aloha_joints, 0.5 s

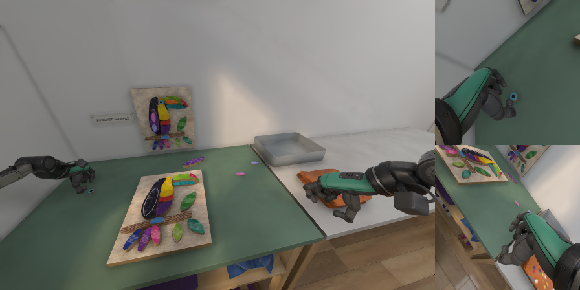R joints 58 92 -47 126 96 -55 -6, 435 -270 949, 0 0 -100, 77 64 0, 23, tips 17 21 107, 16 73 107, 6 43 74, -10 41 66, -21 39 59. L joints 77 66 -74 56 83 -45 4, 608 578 833, -1 0 -100, -97 -24 1, 18, tips 16 -24 107, 17 -70 107, 6 -43 74, -10 -41 66, -21 -39 60. Torso joints 213. Base. Camera 167 3 1289, 88 4 -48, 4 -100 -1
[1.342, 1.159, -1.292, 0.986, 1.440, -0.781, 0.076, 0.19, 0.016, -0.024, 0.107, 0.017, -0.070, 0.107, 0.006, -0.043, 0.074, -0.010, -0.041, 0.066, -0.021, -0.039, 0.060, 1.021, 1.598, -0.815, 2.204, 1.677, -0.953, -0.105, 0.24, 0.017, 0.021, 0.107, 0.016, 0.073, 0.107, 0.006, 0.043, 0.074, -0.010, 0.041, 0.066, -0.021, 0.039, 0.059, 0.213, 0.000, 0.000, 0.000]

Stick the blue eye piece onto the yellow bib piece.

[1.278, 1.118, -1.287, 0.920, 1.467, -0.712, 0.038, 0.19, 0.016, -0.023, 0.106, 0.017, -0.070, 0.108, 0.006, -0.043, 0.074, -0.010, -0.040, 0.065, -0.022, -0.039, 0.060, 1.021, 1.599, -0.815, 2.204, 1.678, -0.953, -0.105, 0.24, 0.017, 0.020, 0.107, 0.016, 0.073, 0.107, 0.006, 0.043, 0.074, -0.010, 0.041, 0.065, -0.021, 0.039, 0.059, 0.213, 0.000, 0.000, 0.000]
